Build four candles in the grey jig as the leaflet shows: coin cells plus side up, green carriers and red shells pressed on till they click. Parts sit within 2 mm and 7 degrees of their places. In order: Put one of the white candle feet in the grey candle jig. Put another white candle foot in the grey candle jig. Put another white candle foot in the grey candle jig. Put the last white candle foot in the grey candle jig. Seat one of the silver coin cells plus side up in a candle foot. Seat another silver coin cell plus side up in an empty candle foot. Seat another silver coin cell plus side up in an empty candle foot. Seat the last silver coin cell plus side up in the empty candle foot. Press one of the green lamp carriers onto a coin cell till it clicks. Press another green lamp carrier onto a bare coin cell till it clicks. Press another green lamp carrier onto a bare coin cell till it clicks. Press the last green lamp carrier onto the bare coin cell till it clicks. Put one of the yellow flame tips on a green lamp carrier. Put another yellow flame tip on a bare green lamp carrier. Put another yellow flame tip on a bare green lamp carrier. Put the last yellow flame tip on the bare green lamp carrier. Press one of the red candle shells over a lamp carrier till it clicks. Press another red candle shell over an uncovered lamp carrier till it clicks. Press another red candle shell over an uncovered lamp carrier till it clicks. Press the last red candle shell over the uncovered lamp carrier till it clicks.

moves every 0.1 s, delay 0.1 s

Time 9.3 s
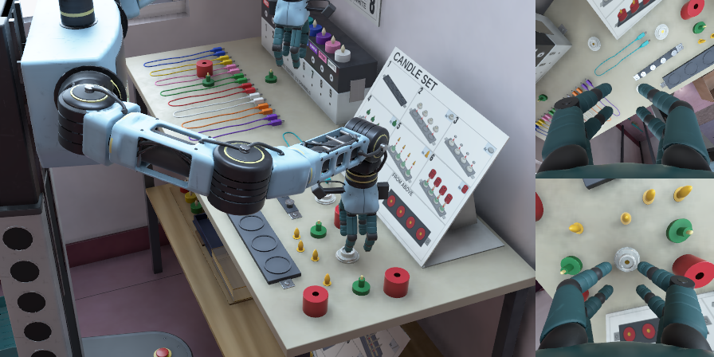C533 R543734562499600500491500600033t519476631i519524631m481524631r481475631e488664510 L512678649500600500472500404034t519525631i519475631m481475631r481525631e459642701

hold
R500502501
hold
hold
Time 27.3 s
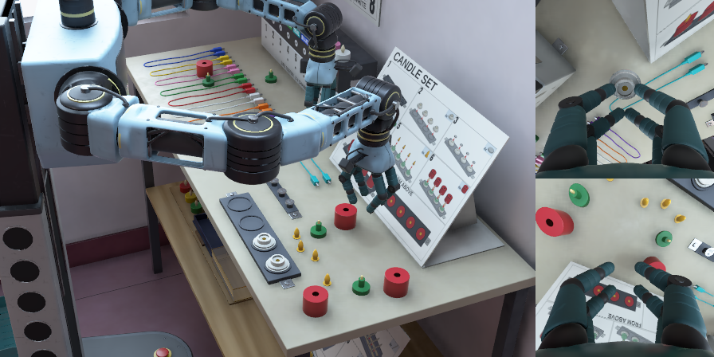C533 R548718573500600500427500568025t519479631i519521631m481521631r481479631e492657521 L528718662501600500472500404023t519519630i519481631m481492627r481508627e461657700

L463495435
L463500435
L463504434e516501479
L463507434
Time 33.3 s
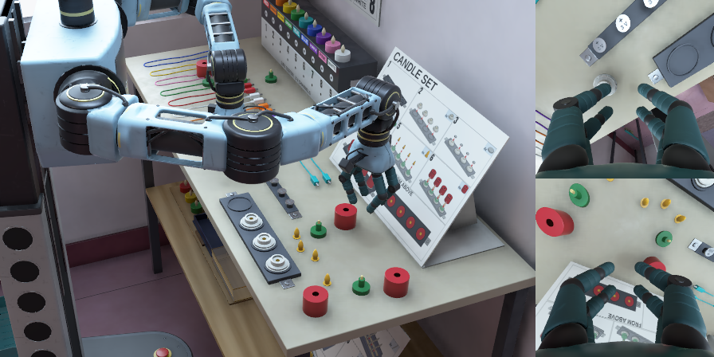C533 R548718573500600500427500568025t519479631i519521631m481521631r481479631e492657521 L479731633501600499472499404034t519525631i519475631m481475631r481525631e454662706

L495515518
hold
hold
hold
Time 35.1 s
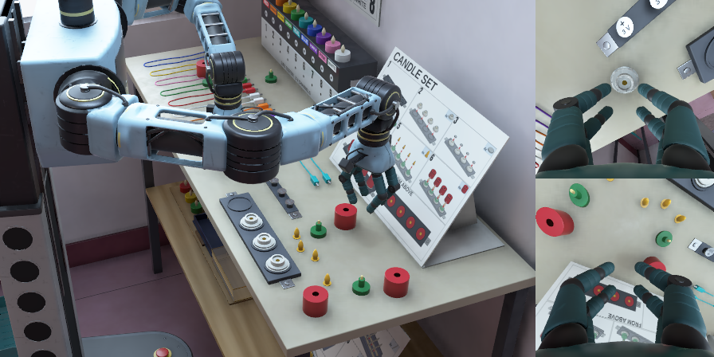C533 R548718573500600500427500568025t519479631i519521631m481521631r481479631e492657521 L478736639500600500472500404034t519525631i519475631m481475631r481525631e451664708

L499513500t500494500i500504500m500505500r500495500
L499509501
L499505500t500494500i500504500m500505500r500495500
Lt500496500i500504500m500505500r500495500
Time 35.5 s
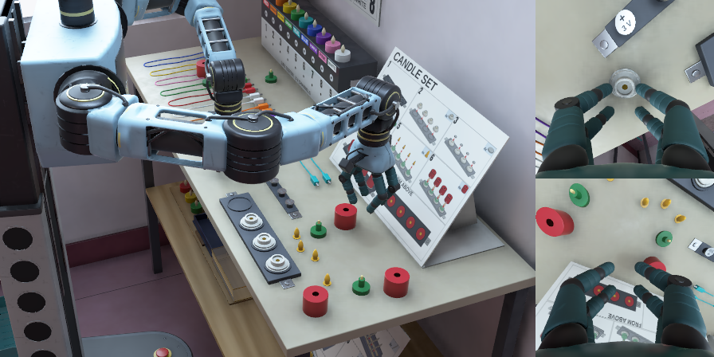C533 R548718573500600500427500568025t519479631i519521631m481521631r481479631e492657521 L478740639500600500472500404026t519520631i519477631m481479631r481521631e452665708

Lt500498500i500501500m500501500r500499500
Lt500495498i500506498m500505498r500495498
L499500499t500492497i500511497m500509497r500491497
L499494494t500491497i500514496m500511496r500489496
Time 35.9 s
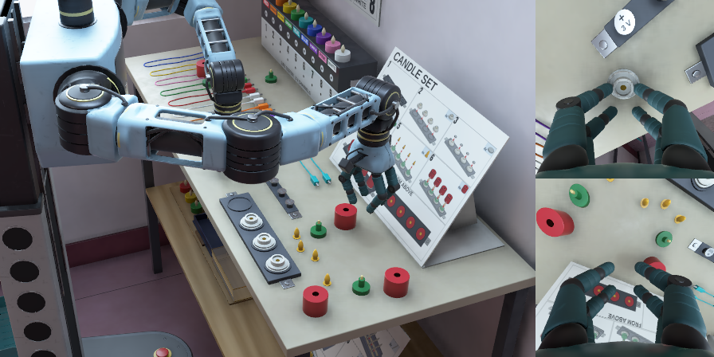C533 R548718573500600500427500568025t519479631i519521631m481521631r481479631e492657521 L478740639500600500472500404024t519518631i519478631m481483630r481517630e452665708

L500486486t500492497
L501480471t500491497i500514496m500506498r500494498
L502478457
L503481445
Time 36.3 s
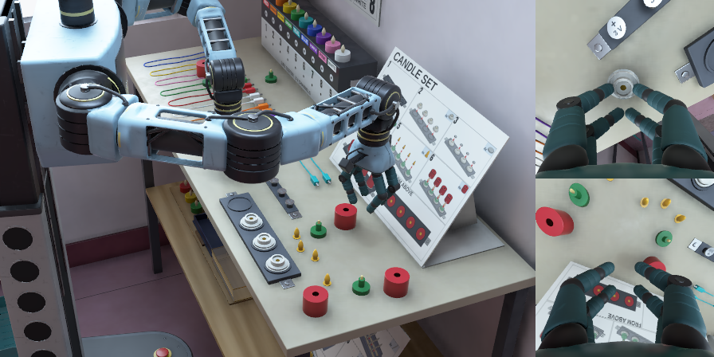C533 R548718573500600500427500568025t519479631i519521631m481521631r481479631e492657521 L478737636500600500472500404023t519517631i519479631m481492627r481508627e454664706

L503485438
L503491437
L502497440
L501503452
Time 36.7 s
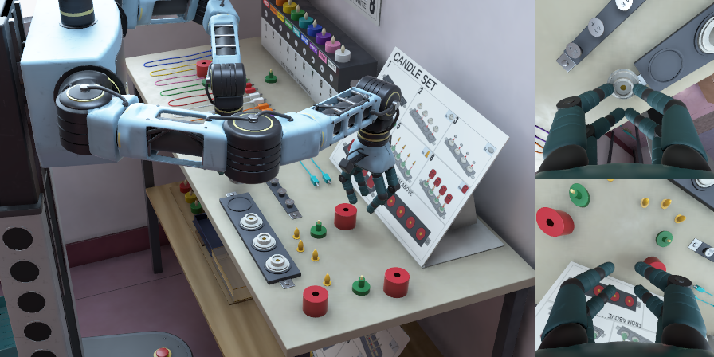C533 R548718573500600500427500568025t519479631i519521631m481521631r481479631e492657521 L480732615500600501472501404023t519517631i519479631m481493627r481507627e469666687

L500509464
L499509479
L499506490
hold
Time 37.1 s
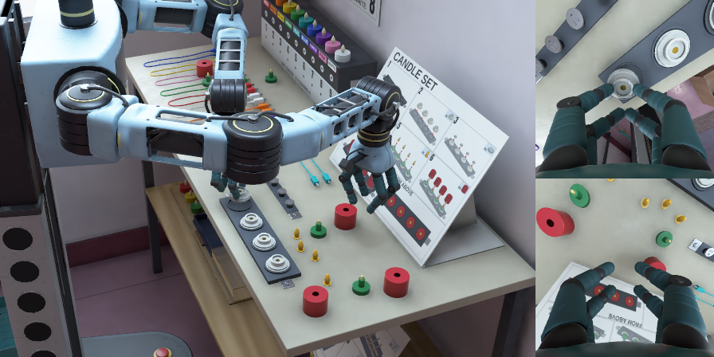C533 R548718573500600500427500568025t519479631i519521631m481521631r481479631e492657521 L480735604500600501472500404023t519517631i519479631m481493627r481507627e473668679

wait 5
L499500501
hold
hold
L499503500
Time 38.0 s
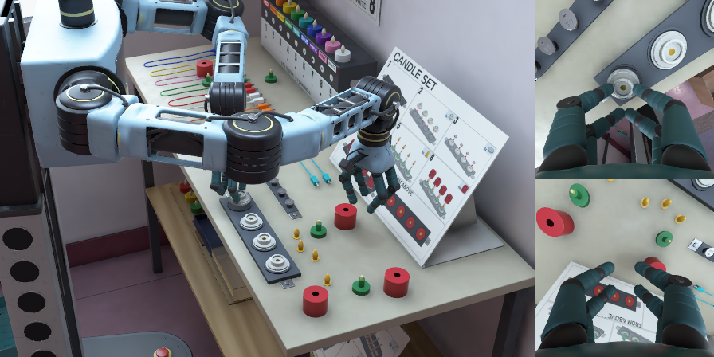C533 R548718573500600500427500568025t519479631i519521631m481521631r481479631e492657521 L480735604500600500472500404023t519517631i519479631m481493627r481507627e472668679

L499506499
L499508499
L499507499t500493498i500511497m500501500r500499500
L498505500t500498499i500504499
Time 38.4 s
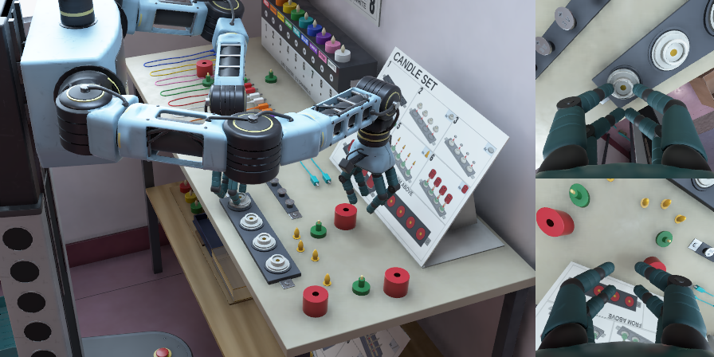C533 R548718573500600500427500568025t519479631i519521631m481521631r481479631e492657521 L480737603500600500472500404023t519517631i519479631m481493627r481507627e472669678

Lt500501500i500499500m500499500r500501500
Lt500503500i500497500m500497500r500503500
Lt500505500i500495500m500495500r500505500
Lt500507500i500493500m500488502r500512502
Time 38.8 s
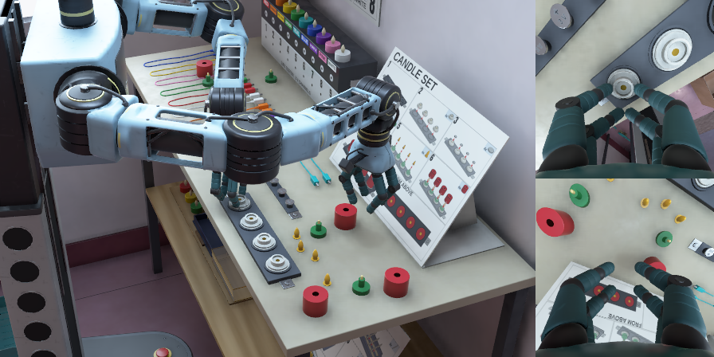C533 R548718573500600500427500568025t519479631i519521631m481521631r481479631e492657521 L480738603500600500472500404029t519521631i519476631m481490628r481510628e472670678

Lt500505500i500496500m500487503r500513503
Lt500502500i500501500m500489503r500511503
Lm500493502r500507502
Lm500496501r500504501
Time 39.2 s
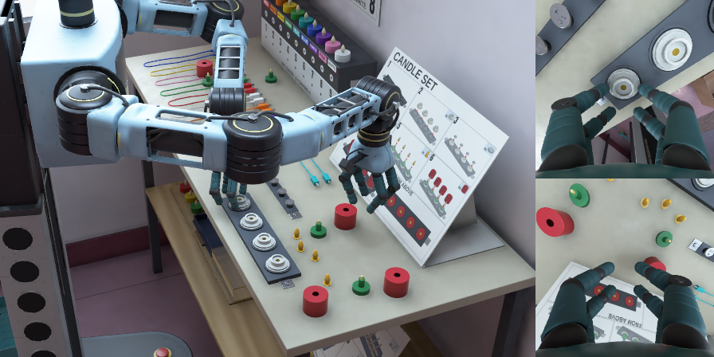C533 R548718573500600500427500568025t519479631i519521631m481521631r481479631e492657521 L480738603500600500472500404036t519525631i519474631m481478631r481522631e472670678

hold
Lm500498500r500502500
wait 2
L501489503t500499500i500502500m500503500r500497500
L503480508t500495499i500507498m500508498r500492498
L510473522t500499500i500502500m500502500r500498500
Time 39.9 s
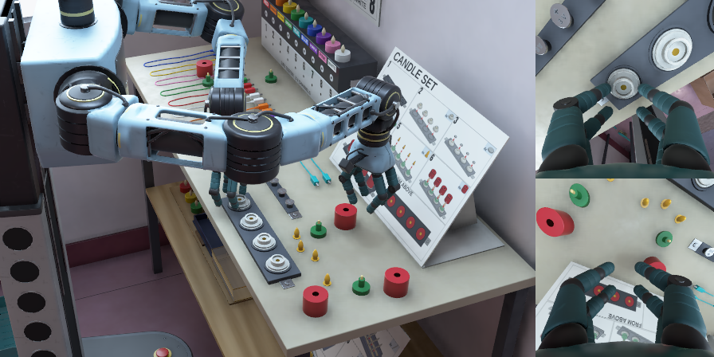C533 R548718573500600500427500568025t519479631i519521631m481521631r481479631e492657521 L480737604500600500472500404033t519525631i519475631m481476631r481524631e472668679

L517474536t500496499i500506499m500506499r500494499
L523482550t500499500i500500501m500500501r500500501
L526492557t500496499i500505499m500506499r500494499
L526503559t500500501i500501500m500501500r500499500
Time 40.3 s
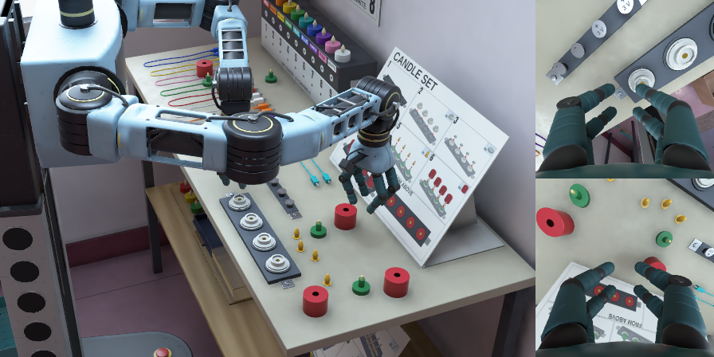C533 R548718573500600500427500568025t519479631i519521631m481521631r481479631e492657521 L485730613500600500472500404025t519521630i519480630m481481630r481519630e469665687

L525511555i500499501m500498501r500502501
L520517544m500496501r500504501
L514519532
L507515518
